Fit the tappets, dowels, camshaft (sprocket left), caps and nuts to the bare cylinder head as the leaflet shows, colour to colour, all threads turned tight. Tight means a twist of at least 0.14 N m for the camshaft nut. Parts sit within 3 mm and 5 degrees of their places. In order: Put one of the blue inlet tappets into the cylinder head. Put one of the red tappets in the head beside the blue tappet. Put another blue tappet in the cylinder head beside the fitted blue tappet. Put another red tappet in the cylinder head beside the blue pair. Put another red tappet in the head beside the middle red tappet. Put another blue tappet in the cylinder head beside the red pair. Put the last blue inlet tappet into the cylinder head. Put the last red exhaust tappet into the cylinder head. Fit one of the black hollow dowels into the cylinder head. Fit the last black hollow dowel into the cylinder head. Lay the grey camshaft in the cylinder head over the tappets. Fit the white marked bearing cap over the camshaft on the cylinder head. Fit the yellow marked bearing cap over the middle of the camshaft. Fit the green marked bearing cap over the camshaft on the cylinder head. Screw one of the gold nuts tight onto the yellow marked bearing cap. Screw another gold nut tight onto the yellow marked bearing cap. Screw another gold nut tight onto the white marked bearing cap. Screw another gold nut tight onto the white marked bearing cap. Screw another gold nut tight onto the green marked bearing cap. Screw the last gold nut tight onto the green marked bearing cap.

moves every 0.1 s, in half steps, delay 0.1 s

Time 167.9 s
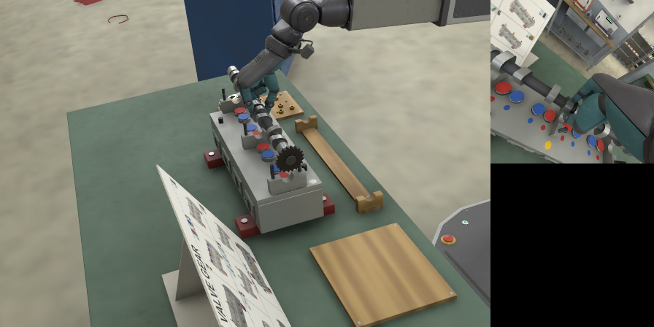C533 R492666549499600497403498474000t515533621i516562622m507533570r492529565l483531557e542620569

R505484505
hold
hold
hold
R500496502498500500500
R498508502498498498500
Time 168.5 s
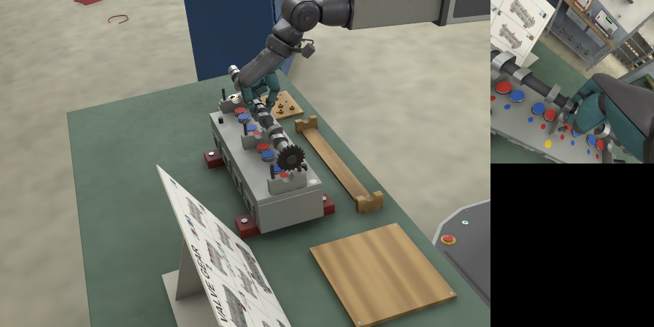C533 R492666549499600497403498474000t515533621i516562622m507533570r492529565l483531557e543620570

R496514502497498496500
R496512502
R500512502
R502514502
R502512502500500500500
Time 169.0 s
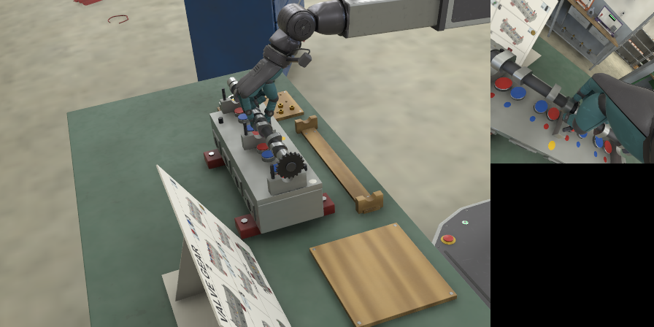C533 R491673549501600495404500473000t515533621i516562622m507533570r492529565l483531557e541625570

R502508502
R502498502
R502490500
hold
R502486502
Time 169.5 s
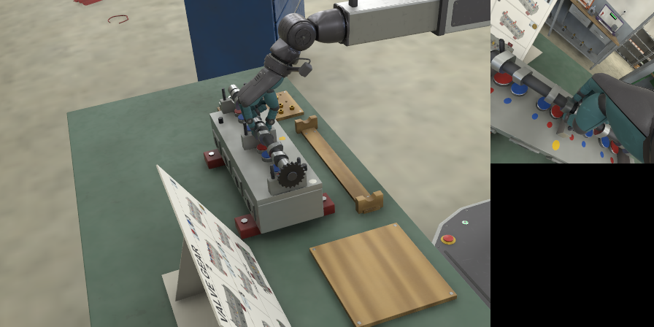C533 R491677549501600495404500473000t515533621i516562622m507533570r492529565l483531557e541629570

hold
R502492502
R502498502
R502500502
R502498502500502500500
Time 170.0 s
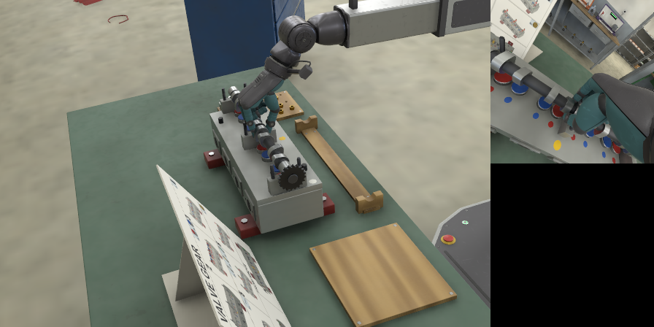C533 R492679549501600495404500473000t515533621i516562622m507532569r492529565l483531557e541630570

R502500502
R500504504
R498504504
R498502504
hold
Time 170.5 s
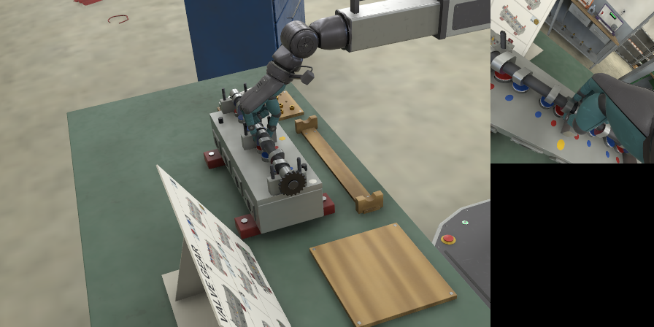C533 R492682548501600495403499474000t514533621i516562622m507531567r492529565l483531557e541633570

R497496506
hold
hold
R498504504t504525489i505474490m500501501
Rt500499500i499500500m501500500r500500501
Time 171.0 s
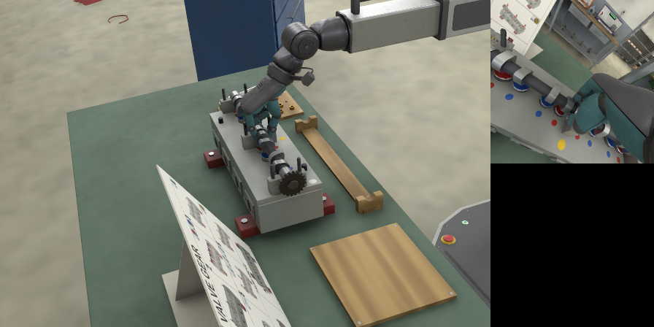C533 R492682549500600495403499474000t514533621i516562622m507531567r492529565l483531557e542633570

R498502504498500496500i500501500m500500501r500499500
Ri500501500r500500499
Rt500501499i500502500m500500501r500500499
R496502503t500500499
R492502503t500496499i499507500m500501502r500500501
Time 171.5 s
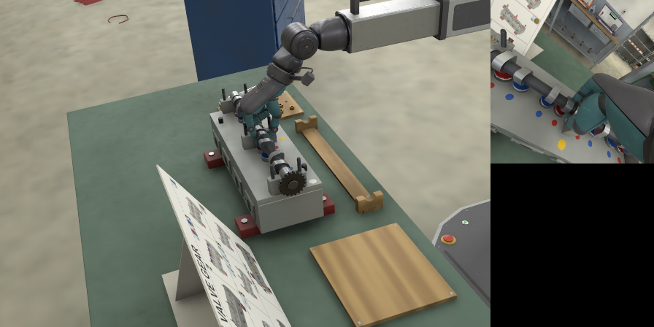C533 R492682549501600495404499474002t514530622i516563622m507531567r492528565l483531557e541634570

R492502501t501490500i500515501m500501508r499501505l499501504
R490502501t501485500i500523501m499504516r499501505l499500508
R488504501t501486501i500530500m499507521l499500510
R488504501t500492500i500519498m499509517r500501503l500500506
Ri500502499m500510516r500501503
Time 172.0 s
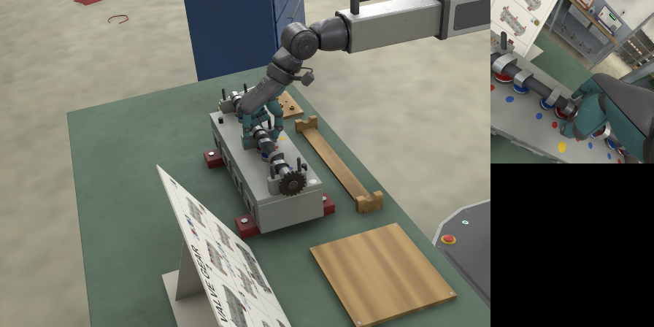C533 R491682547500600495404498474030t515515622i516589622m506531579r492529571l482531565e541634569

R491496507i500493501m500508511r500501504l501501502
R495486505i500492501m500507510r499501505l501501502
R497478508i499494501r499502505l500501502
R499474508m500505505r499502506l500501502
R501472508i500497500m500503502r500501502
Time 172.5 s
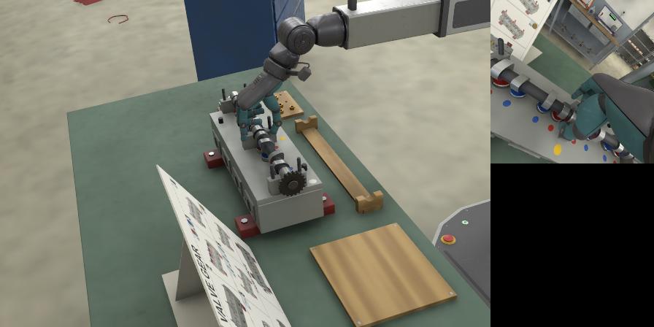C533 R490678548501600495404499474034t515513621i515583623m506542595r491531577l482532568e540631569

R503470504m500496494l501500503
R506460503i500499500m500493491
R506452503m500493491
R504468502m500498497
R502490502m500498498
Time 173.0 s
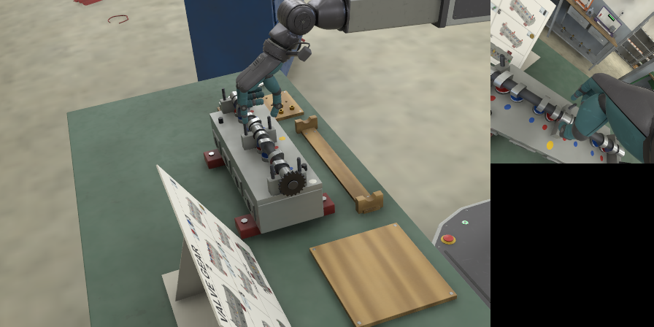C533 R492667549501600495403500474031t515514621i515581623m506537588r491532579l482532570e540622570

Rm500499499
R498500502
hold
hold
R498502500
R496502500
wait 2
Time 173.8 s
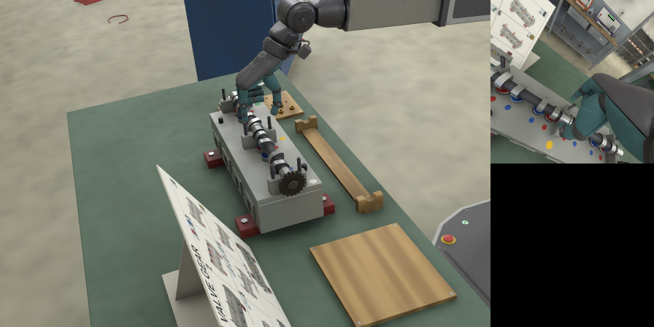C533 R492667549501600495403500474030t515514621i515581623m506536587r491532579l482532571e540621570

hold
R497492508t500496501i500505500
R496486518t500492500i500508499
R493490537t500489500i500511498
R489498557502498500500t500489500i500511498
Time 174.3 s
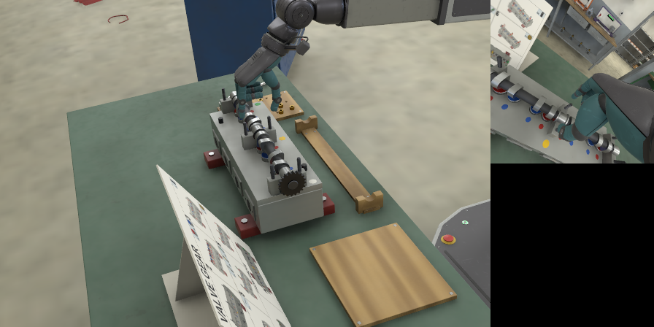C533 R491665551501600495403500474038t515508622i515586623m506536587r491532579l482532571e540619572

R485500579t500489500i500511497
R481500594502498500500t500490500i500509498
R480500600
R480500602502498500500
R479500604502496500500
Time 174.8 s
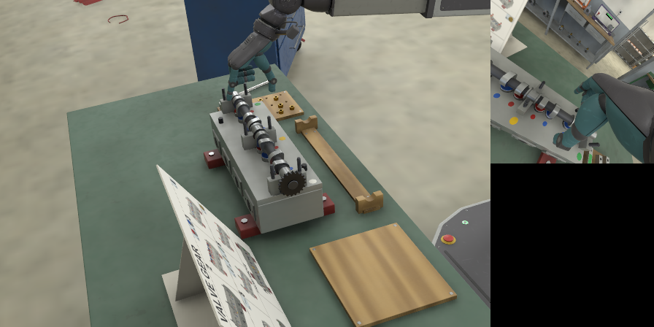C533 R486665575501600496404500472060t515494622i515600620m506536587r491532579l482532571e537619590

R479500604
R479500604502498500500
R479502604502498500500
R480508602502498500500
R482518601502498500500
